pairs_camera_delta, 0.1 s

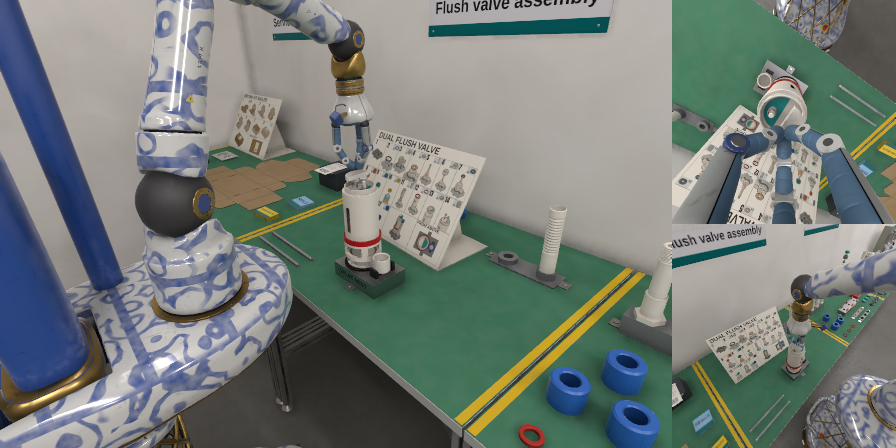R 46 -139 914, 10 90 42, -61 -27 74, 2, tips 0 -8 147, 8 5 147, -8 5 147. Base. Camera 593, -8 -89 -45

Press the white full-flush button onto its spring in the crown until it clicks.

position x=-4 y=+4 z=+10 rotation rx=+1.5 ry=-0.8 rz=+1.4 grip=-1 thumb thumb_x=+0 thumb_y=+0 thumb_z=-1 index index_x=+0 index_y=-1 index_z=+0 middle middle_x=+1 middle_y=-1 middle_z=+0 | base forward=+0 left=+0 turn_left=+0.0
